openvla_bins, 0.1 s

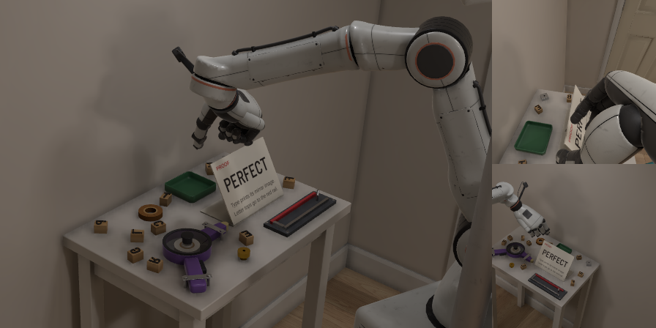R -73 -59 1795, -39 59 70, 72 -27 63, 30, tips 21 31 177, 22 102 178, 9 62 106, -14 57 94, -30 55 85. Camera 993, 6 -89 -46

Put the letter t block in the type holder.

125 130 130 129 111 107 56 128 128 128 128 128 128 128 128 128 128 128 128 128 128 128
